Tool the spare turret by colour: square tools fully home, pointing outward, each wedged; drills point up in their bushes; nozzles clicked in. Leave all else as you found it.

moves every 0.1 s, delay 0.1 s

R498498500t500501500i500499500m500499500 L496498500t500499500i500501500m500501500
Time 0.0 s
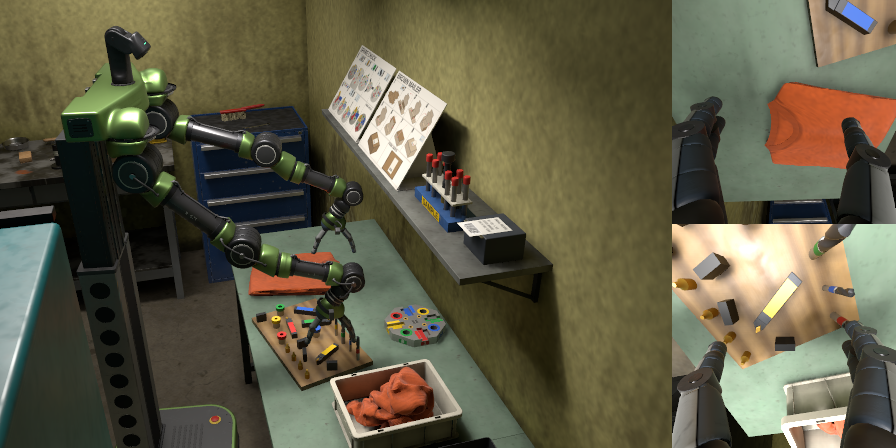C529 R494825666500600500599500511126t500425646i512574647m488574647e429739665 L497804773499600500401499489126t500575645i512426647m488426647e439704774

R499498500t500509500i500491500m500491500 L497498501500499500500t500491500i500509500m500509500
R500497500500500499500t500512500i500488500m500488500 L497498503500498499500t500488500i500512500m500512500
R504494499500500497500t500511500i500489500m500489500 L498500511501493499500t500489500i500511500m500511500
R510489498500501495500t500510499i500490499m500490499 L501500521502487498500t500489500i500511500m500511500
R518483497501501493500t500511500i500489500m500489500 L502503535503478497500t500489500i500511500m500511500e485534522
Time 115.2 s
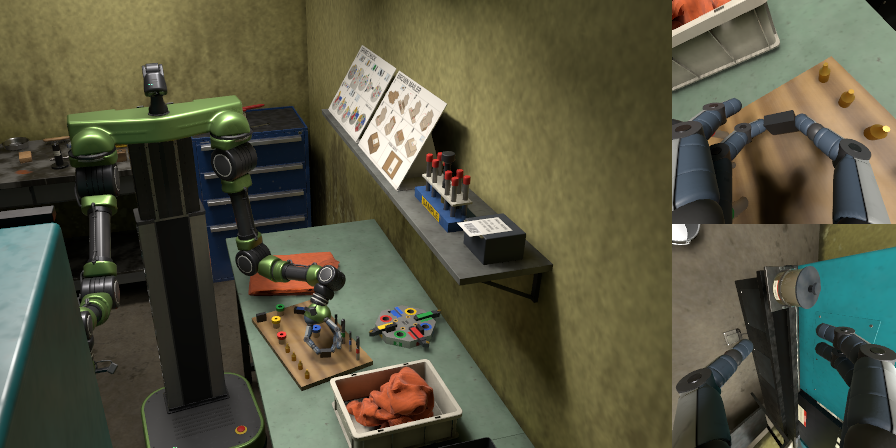C529 R343796550517574435520433429070t500456646i512543647m488543647e322771655 L488837668520565427405530501042t500520644i512446647m488474648e423802756

L498503503489487497500
L499502502493492497500
L499503501496496498500
hold
hold
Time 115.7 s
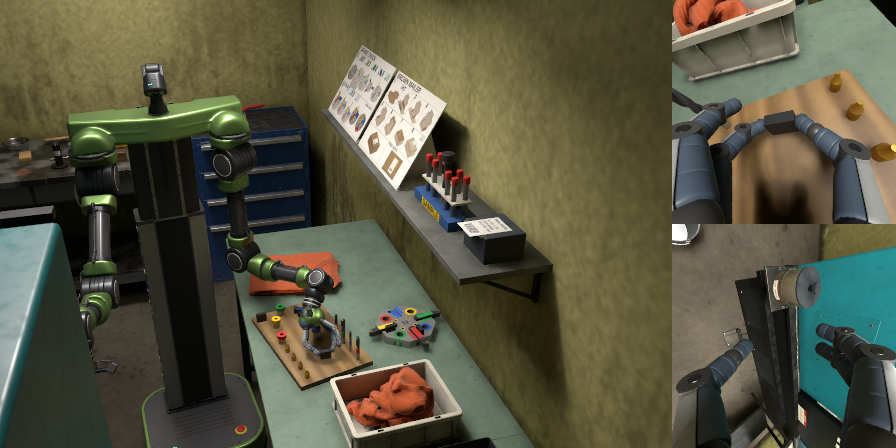C529 R343796550517574435520433429070t500456646i512543647m488543647e322771655 L487838668534554423407532482042t500520644i512446647m488474648e413803762

hold
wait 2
L500500501499500500500
L500502501497500499500
L500503502496500498500
L499503502495500498500
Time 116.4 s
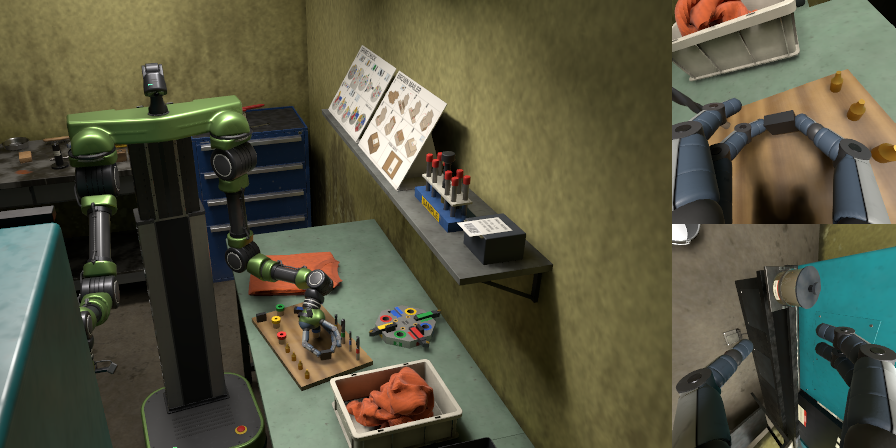C529 R343796550517574435520433429070t500456646i512543647m488543647e322771655 L487839668534552422407532481042t500520644i512446647m488474648e413803763

L499502501495500498500
L499502501497500499500
L500503501
L500503501
L500503501
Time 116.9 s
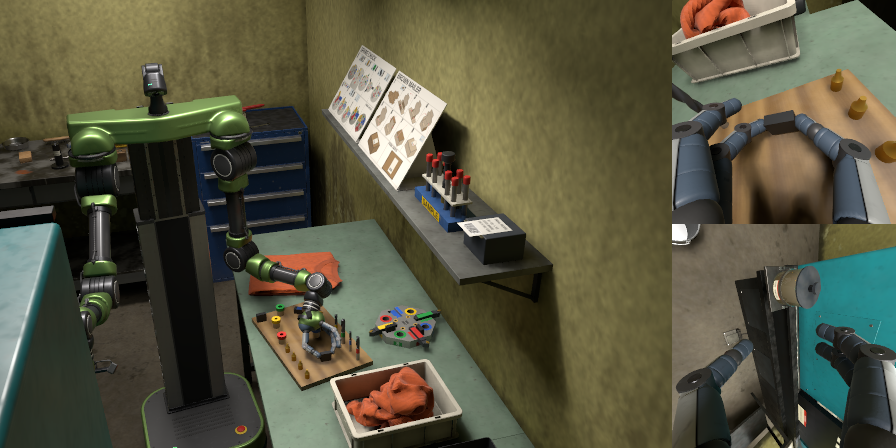C529 R343796550517574435520433429070t500456646i512543647m488543647e322771655 L487840668535548420408533479042t500520644i512446647m488474648e412803764

L499502501
L499502501
L499503501
hold
L500498501
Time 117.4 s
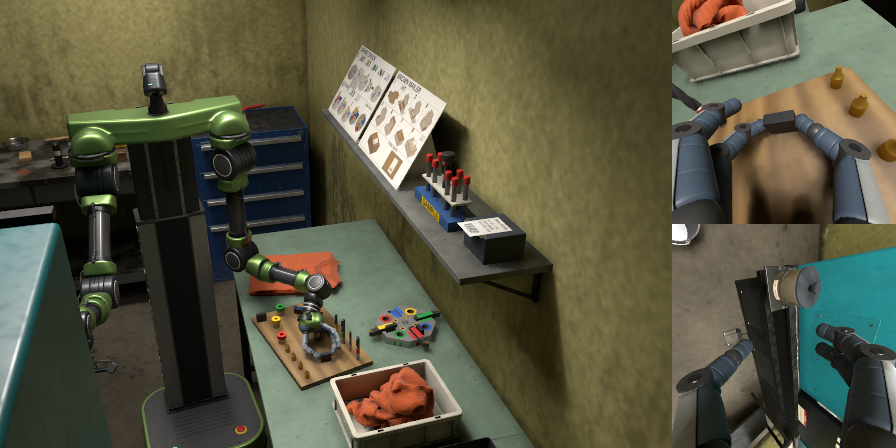C529 R343796550517574435520432429070t500456646i512543647m488543647e322771655 L487841668535548420408533479042t500520644i512446647m488474648e412803764

hold
hold
hold
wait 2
L500499500t500501501m500503500
Lt500499500m500501500
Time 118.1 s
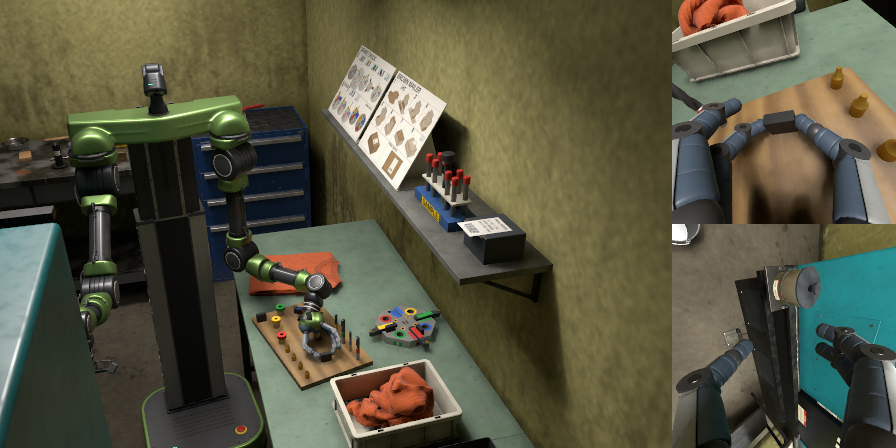C529 R343796550517574435520433429070t500456646i512543647m488543647e322771655 L487841668535548420408533479042t500520644i512446647m488474648e412803764

Lt500501500i500498500m500499500
L499499501t500502499i500497500m500498499
L498495504i500499500
L497490507i500502500
L495485510i500505500m500499500
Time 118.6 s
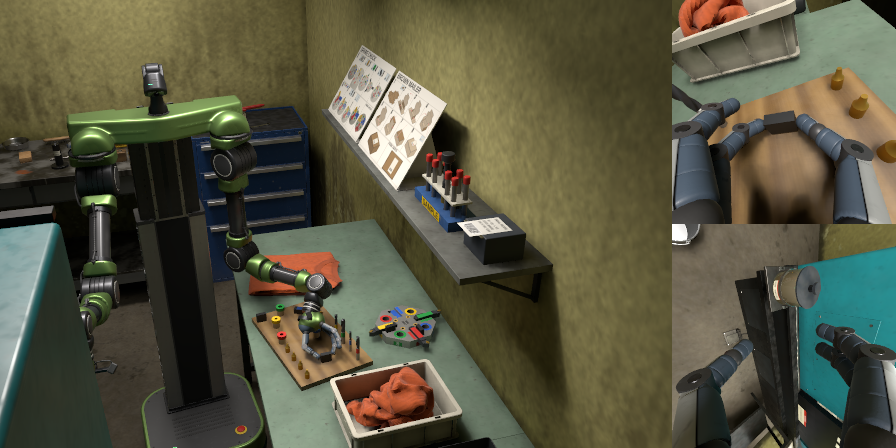C529 R343796550517574435520433429070t500456646i512543647m488543647e322771655 L487841668535548420408533479047t500522644i512444647m488472648e411803764

L495483512t500503500i500507500m500497500
L495483512t500510501i500507500m500494500
L496485510t500510501i500507500m500495499
L497491507i500507500m500497499
Li500507500m500500499
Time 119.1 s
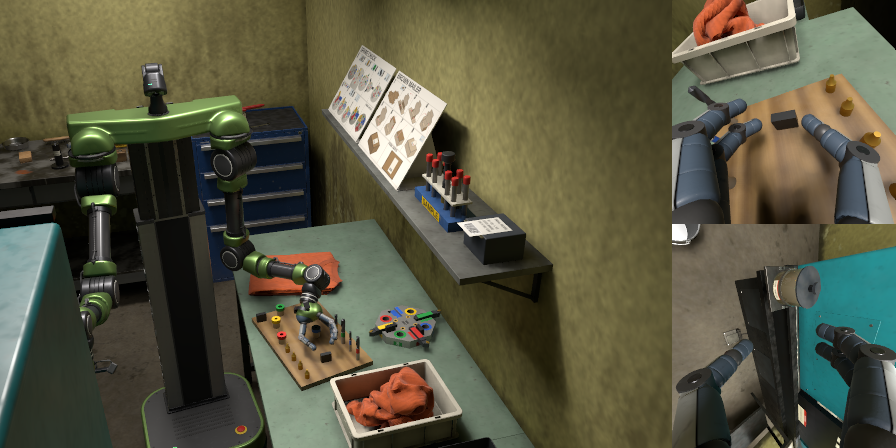C529 R343796550517574435520433429070t500456646i512543647m488543647e322771655 L485834673535548420408533479053t500530645i512453647m488467647e408803766

Lt500502500i500507500
Li500507500
Li500508500
Lt500496500i500503500m500504500
L500499500500499502500t500488500i500510500m500512500
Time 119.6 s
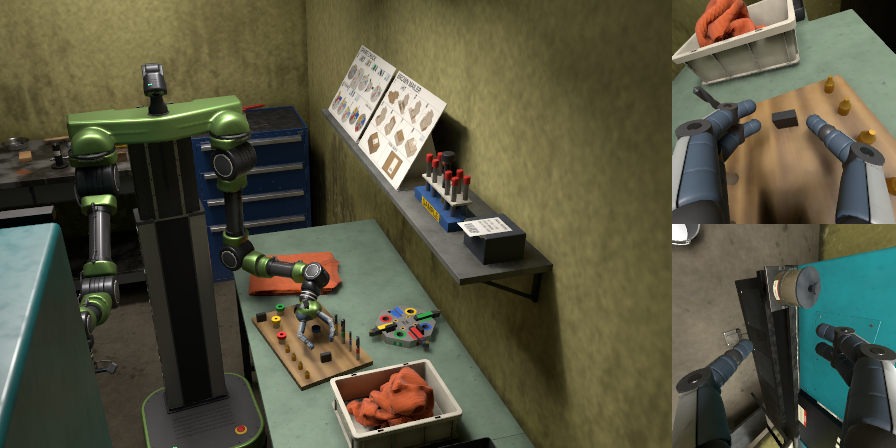C529 R343796550517574435520433429070t500456646i512543647m488543647e322771655 L485833673535548420408533479052t500534645i512463647m488467646e407802766

L500499500501497505500i500512500
L501498499503492513500t500490500i500512500m500510500
L502498498505486522500i500511500m500505500
L503497495507477533500i500505500m500503500
L503497494509469541500t500499500i500501500m500500501
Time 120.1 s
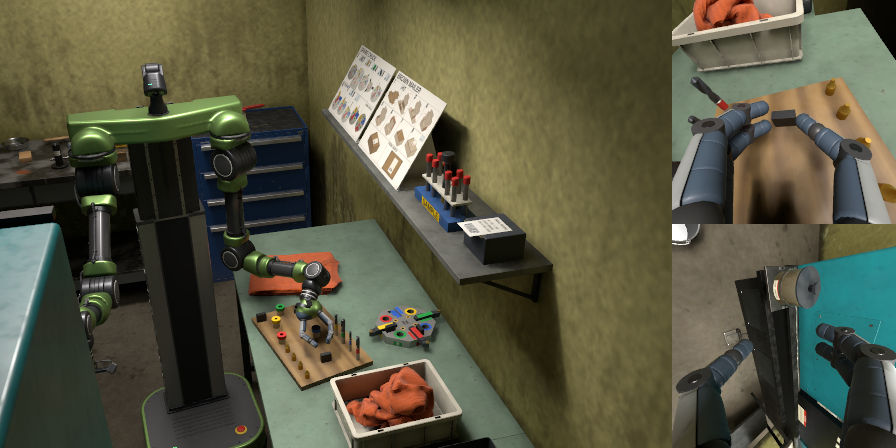C529 R343796550517574435520433429070t500456646i512543647m488543647e322771655 L486833673535555424406521472026t500521645i512477647m488479646e409803765

L504497493511461545500t500494498i500504499m500505499
L504498493513456546500t500500501i500501500m500501500
L505497492515451543500t500501501i500502500
L504497491517448539500t500503501
L504497491519446533500
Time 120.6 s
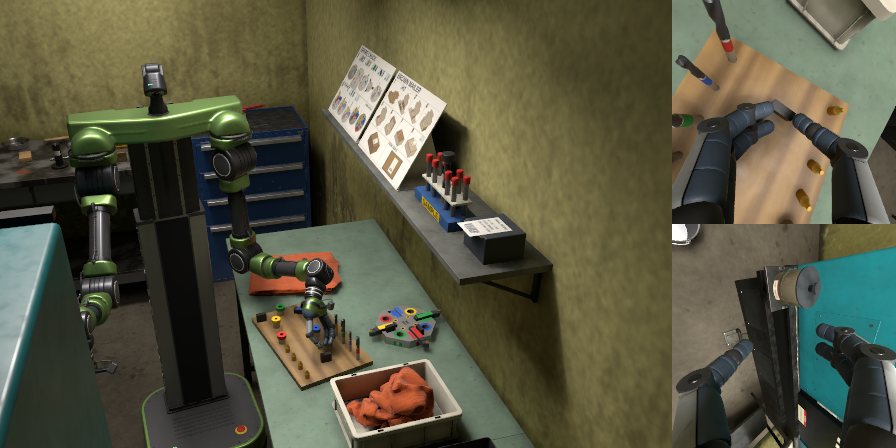C529 R343796550517574435520433429070t500456646i512543647m488543647e322771655 L487833670525584452434479428019t500518645i512480646m488482646e417803760

L504497492519447527500
L503497493518454520500
L502499495515463514500
L501501497511475509500
L500504499506486505500
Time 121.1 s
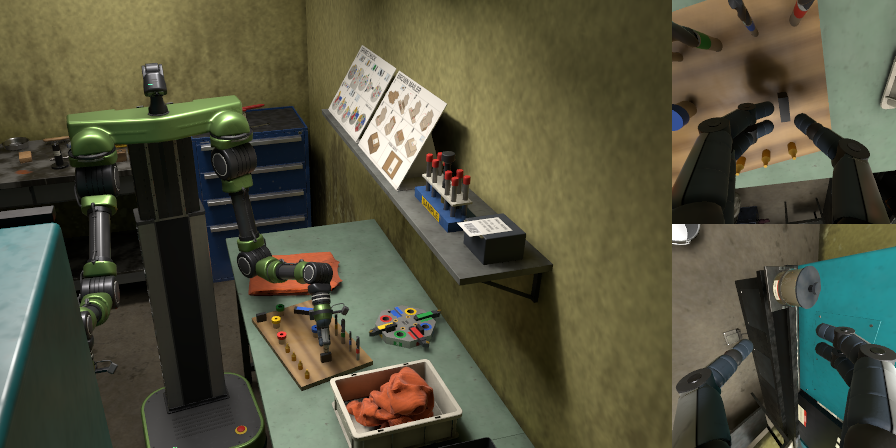C529 R343796550517574435520433429070t500456646i512543647m488543647e322771655 L489833667504600494517494402022t500520646i512481647m488482646e426801749

hold
L499502501501498500500
hold
hold
hold
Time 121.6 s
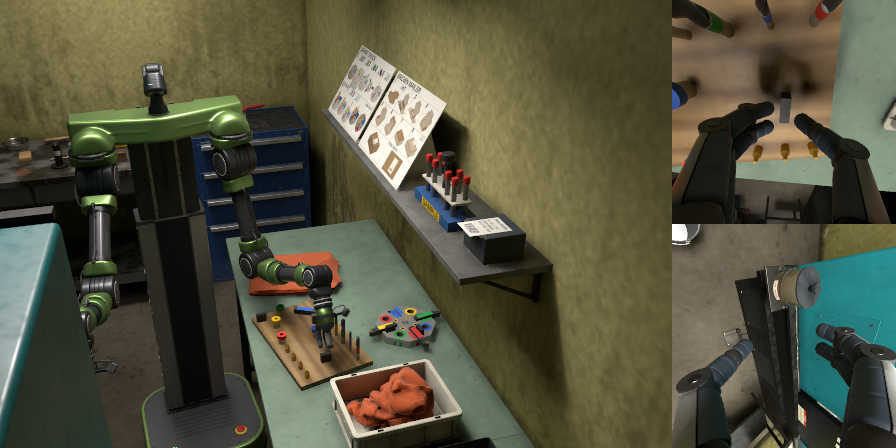C529 R343796550517574435520433429070t500456646i512543647m488543647e322771655 L489834667500600500530500404022t500520646i512481647m488482646e428800746

L501503501500499500500
L501506501500497501500
L501511501
L500513501
L499513501
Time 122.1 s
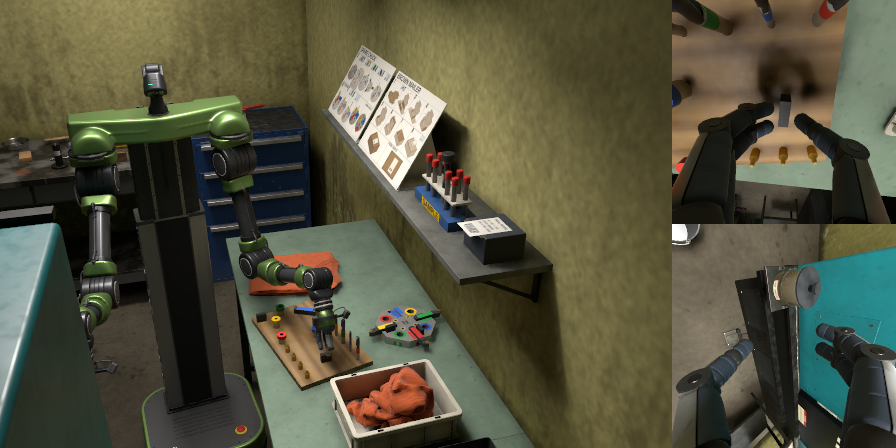C529 R343796550517574435520433429070t500456646i512543647m488543647e322771655 L489836667500600500532500405022t500520646i512481647m488482646e428800746

L499510501
hold
L500502501
hold
hold
hold
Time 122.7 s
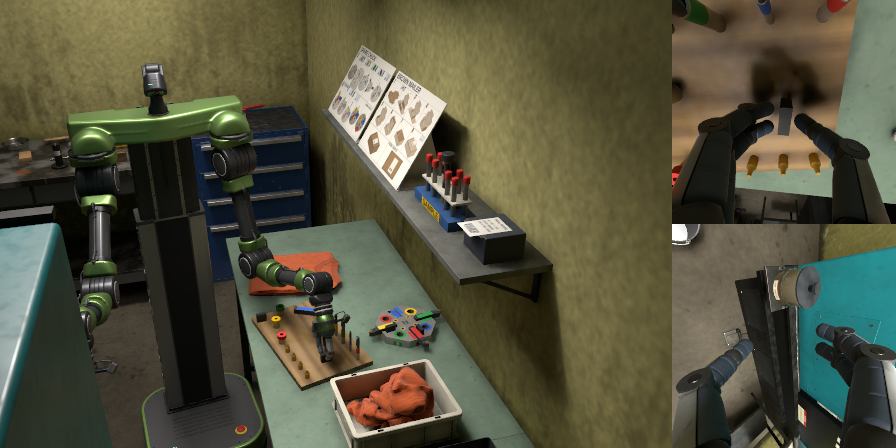C529 R343796550517574435520433429070t500456646i512543647m488543647e322771655 L489840667499600500532500405022t500520646i512481647m488482646e427800747

Lt500496500i500504500m500504500
Lt500495500i500505500m500505500
Lt500495500i500505500
Lt500495500i500505500m500505500
Lt500495500i500505500m500505500
Lt500499500i500505500m500502500
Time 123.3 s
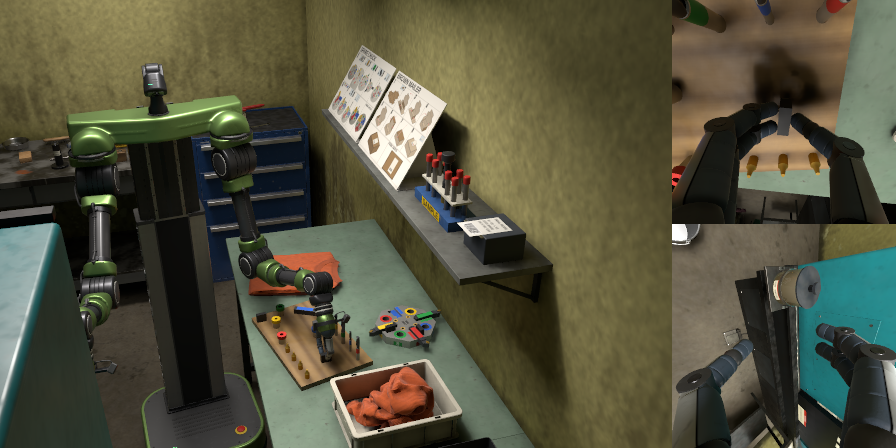C529 R343796550517574435520433429070t500456646i512543647m488543647e322771655 L490840667499600500532500405012t500515646i512486647m488486647e427800747

Lt500497499i500502499m500502499
Lt500491496i500506497m500506497
L499497501t500485493i500509496m500510496
L499491501t500484492i500511495m500511495
L500478501t500485493m500512495
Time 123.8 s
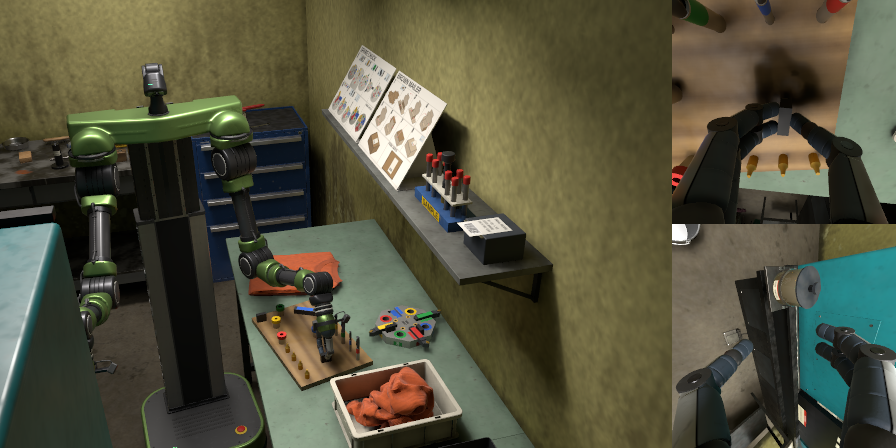C529 R343796550517574435520433429070t500456646i512543647m488543647e322771655 L489840667499600500532501405008t500513645i512488647m488488646e427800747

L500465501t500486494
L501454501i500512495
L503448503
L511445509
L522445517500499500500
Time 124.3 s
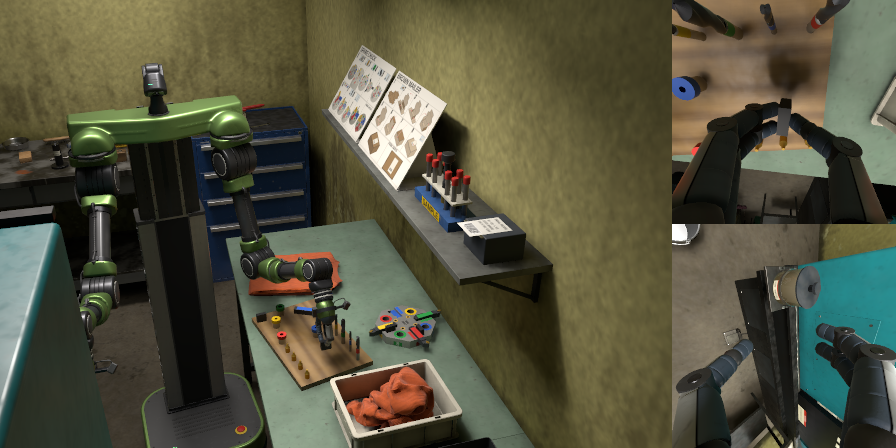C529 R343796550517574435520433429070t500456646i512543647m488543647e322771655 L490825667500600500532500405007t500513645i512488646m488488646e430799744

L537447527
L550452536500498500500
L559464542
L563476545501498499500
L564488546502498498500
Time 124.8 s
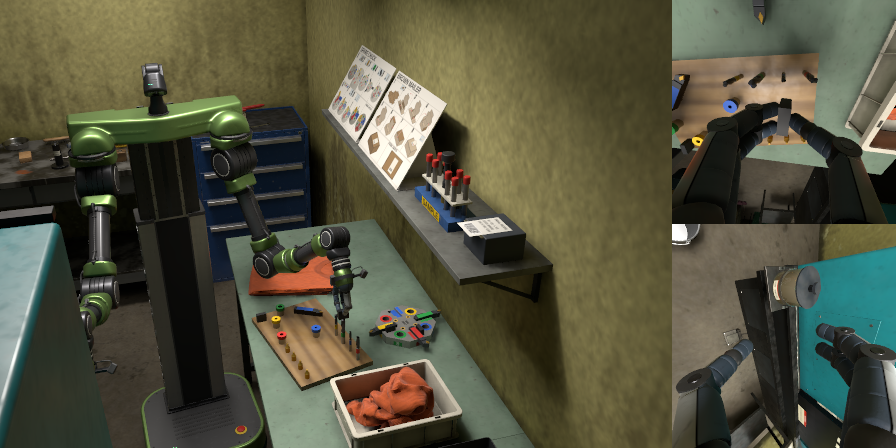C529 R343796550517574435520433429070t500456646i512543647m488543647e322771655 L507804679500600500534500406007t500512645i512488646m488488646e443795740

L564496547502497498500
L564506546503497497500
L564515546503498496500
L563529546504498496500
L563541546504498496500
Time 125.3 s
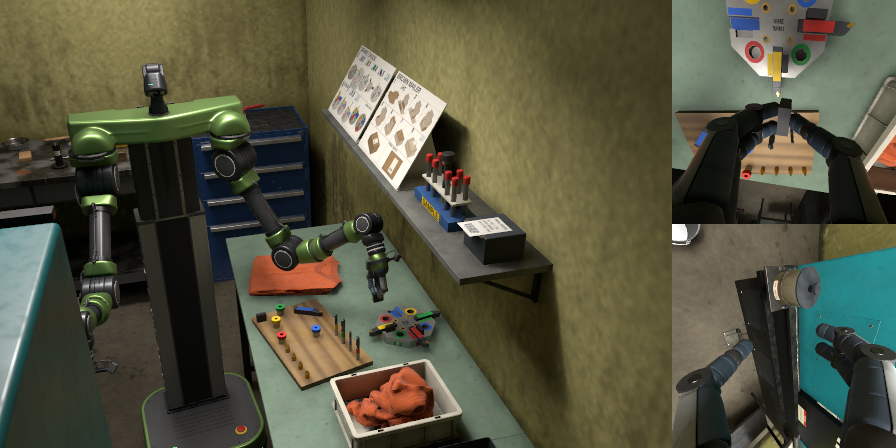C529 R343796550517574435520432429070t500456646i512543647m488543647e322771655 L536803699502600503537502407007t500512645i512488646m488488646e459789744

L563549545504498495500
L561552544503498495500
L553550539503498495500
L544545533503498496500
L529532522
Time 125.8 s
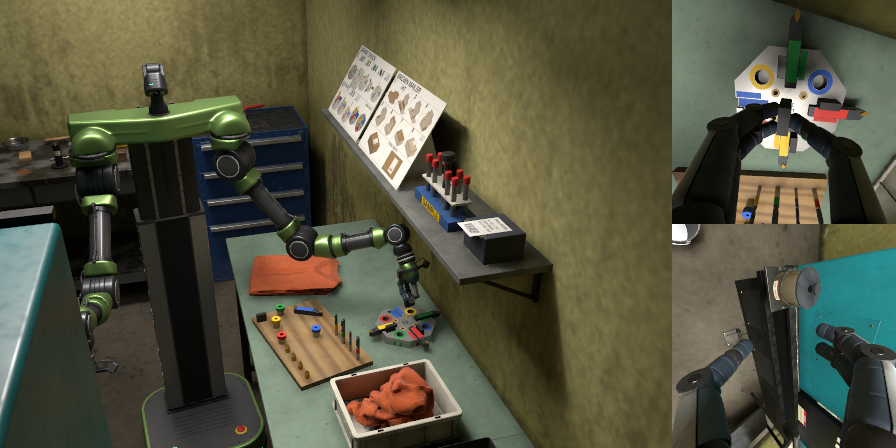C529 R343796550517574435520433429070t500456646i512543647m488543647e322771655 L564824719507599508541505409007t500512645i512488646m488488646e470782750

L516519513
L506508504
hold
Lt500487495
L498499500500500499500
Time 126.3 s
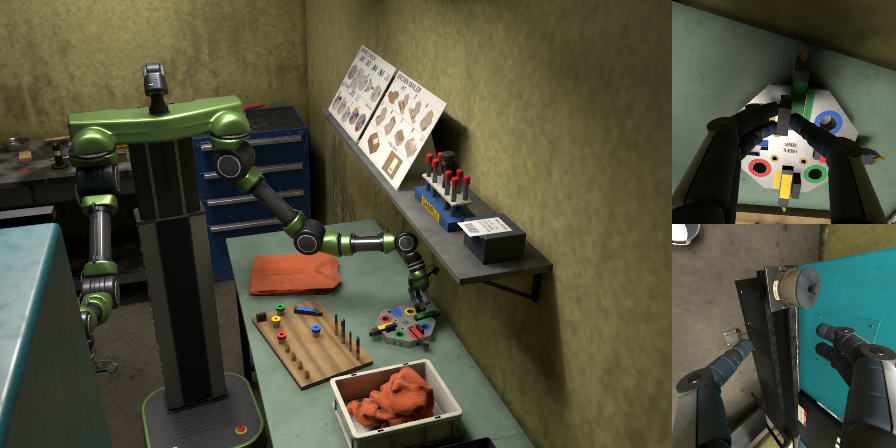C529 R343796550517574435520433429070t500456646i512543647m488543647e322771655 L573833725509599510542506409007t500512645i512488646m488488646e475778751

hold
hold
hold
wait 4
L498497500
hold
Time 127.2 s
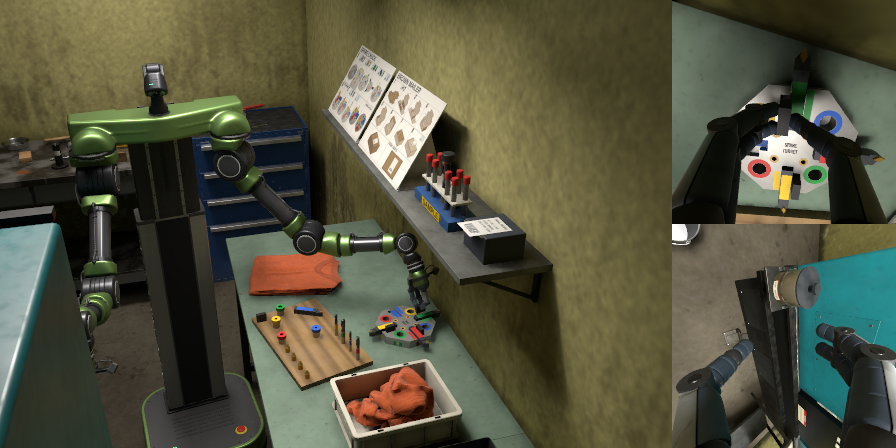C529 R343796550517574435520433429070t500456646i512543647m488543647e322771655 L573834724510599510542505409008t500513645i512488646m488488646e475778751

hold
hold
L499499501
L499501501
L499503502501499500500
L499504501
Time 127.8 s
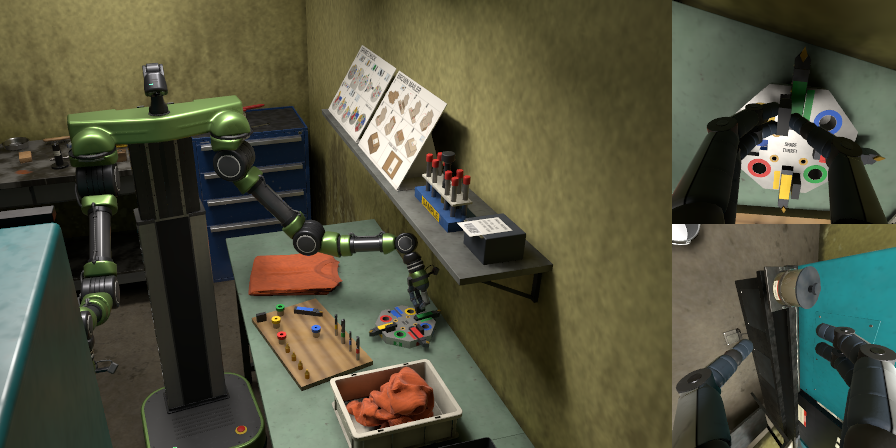C529 R343796550517574435520433429070t500456646i512543647m488543647e322771655 L573834724510599510542505409008t500513645i512488646m488488646e475779751

L499505500
L499505500
L499504500
L499503500
L498501499
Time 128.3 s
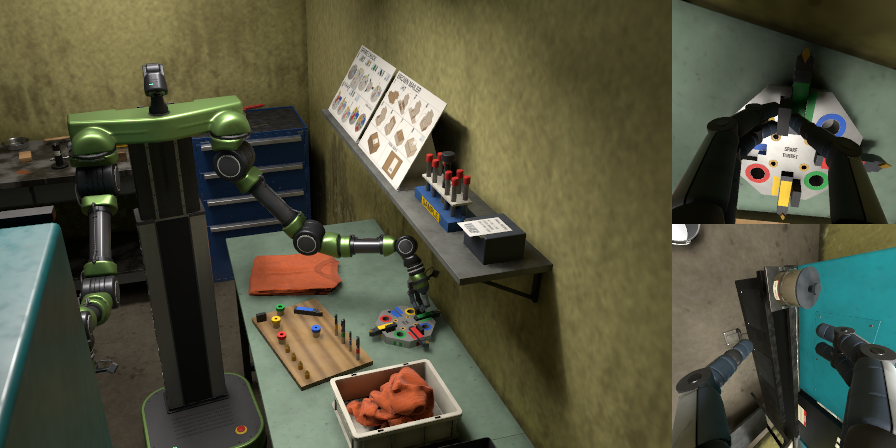C529 R343796550517574435520433429070t500456646i512543647m488543647e322771655 L573836724510599511542506410008t500513645i512488646m488488646e475778751

L497500499
L497500499499500501500
L497501500498500503500
L499501501497500505500
L500501501497500507500
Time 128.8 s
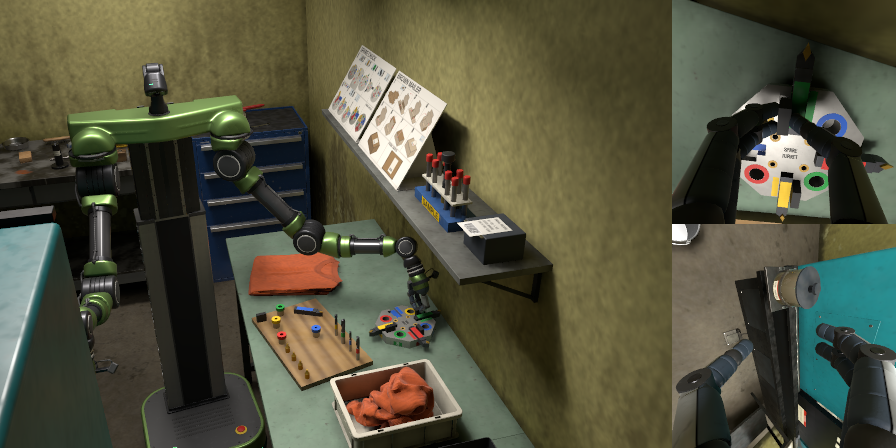C529 R343796550517574435520432429070t500456646i512543647m488543647e322771655 L573837724509599511542506410007t500513645i512488646m488488646e475778751

L501502502497500507500
L501502502497500507500
L501503502497500506500
L501504502
L500505501
